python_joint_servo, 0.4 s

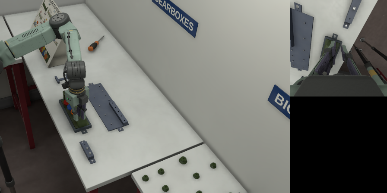R joints 16 107 82 111 -108 -91 -35, 349 -428 909, 0 1 -100, -100 6 0, 16. Torso joints 613. Base. Camera -321 -1193 1921, 63 41 -66, 61 -79 9
arm.servo_j([0.279, 1.859, 1.438, 1.946, -1.890, -1.594, -0.619])
arm.gripper.move(0.016)
torso.move(0.613)
base.move(0.000, 0.000, 0.000)

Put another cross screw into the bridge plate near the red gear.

arm.servo_j([0.529, 1.842, 1.558, 1.713, -1.842, -1.544, -0.803])
